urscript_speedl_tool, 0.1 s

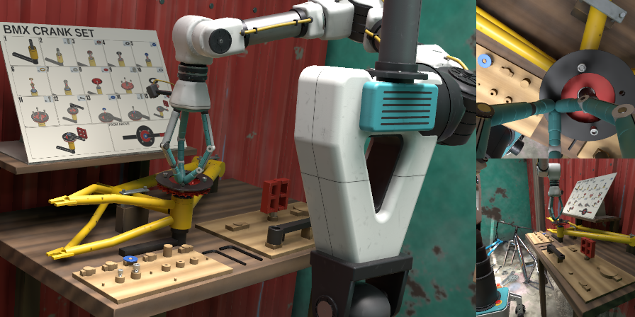R -74 373 1440, 0 100 0, 70 0 71, 1, tips 0 -8 198, 5 3 198, -6 2 198. Base. Camera 531, 2 22 98, 99 -11 0

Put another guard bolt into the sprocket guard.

speedl(in_tool([0.000, 0.000, 0.000, 0.00, 0.00, 0.00]), a=5)
rq_move(228)
set_thumb([0.000, -0.024, 0.003])
set_index([0.021, 0.010, 0.006])
set_middle([-0.023, 0.016, 0.006])
set_base([0.000, 0.000, 0.00])
